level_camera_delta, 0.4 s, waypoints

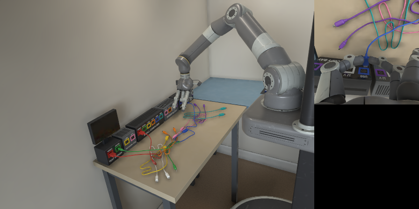R 117 602 1358, -1 100 -1, -51 -2 -86, 10, tips 0 -19 157, 30 124 158, 0 14 160, -30 126 156. Base. Camera 653, -5 40 92, 99 13 0

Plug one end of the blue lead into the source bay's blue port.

R490500514499493499490t500518488i500501499m500470479r500500500
